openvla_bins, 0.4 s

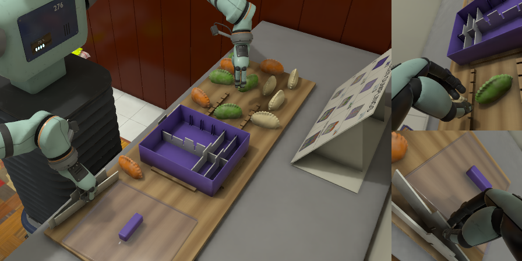R -272 155 970, -23 61 76, 81 55 -19, 0, tips 13 31 104, 18 45 105, 4 43 106. L 128 -148 1206, -1 73 68, -11 -68 73, 14, tips 13 -26 104, 18 -53 105, 4 -53 105. Base. Camera 842, 1 -73 -68

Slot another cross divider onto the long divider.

130 104 107 116 142 113 0 128 128 128 128 128 128 128 128 128 128 128 128 128 128 128 47 128 128 128 128 128 128 128 128 128 128 128 128
